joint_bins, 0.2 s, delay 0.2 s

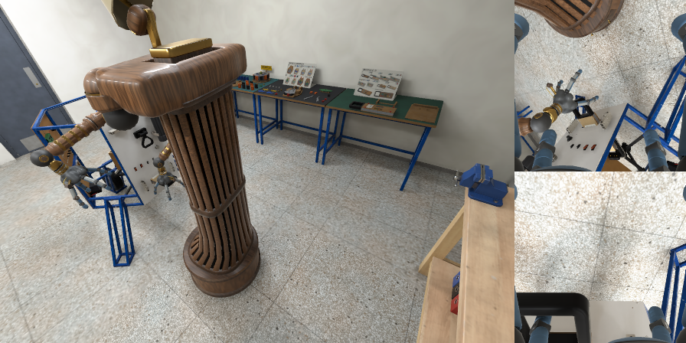R joints 31 47 -120 68 51 -53 17, 545 -107 561, 0 0 -100, 71 71 0, 195, tips 0 -120 174, 119 0 173, 0 119 174, -121 1 173. L joints -31 80 109 115 -86 -99 -167, 465 353 985, -24 -34 -91, -22 93 -29, 195, tips 0 110 179, 110 0 179, 0 -110 179, -110 0 179. Torso joints 460. Base. Camera -820 718 1759, 41 -68 -61, -88 -46 -7

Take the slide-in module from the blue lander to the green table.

132 134 130 137 130 122 128 255 128 128 128 128 128 128 128 128 128 128 128 128 128 128 128 128 128 128 128 255 128 128 128 128 128 128 128 128 128 128 128 128 128 128 128 128
